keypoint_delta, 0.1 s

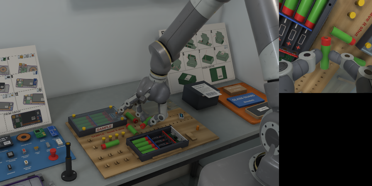R 76 648 1019, -11 99 10, -85 -14 50, 9, tips 0 -17 175, 30 98 175, 0 15 177, -30 95 177. Camera 720, 3 47 88, 100 -7 0

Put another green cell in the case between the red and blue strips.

R502499484496497512521499514t500513494i500500500m500480491r500500500
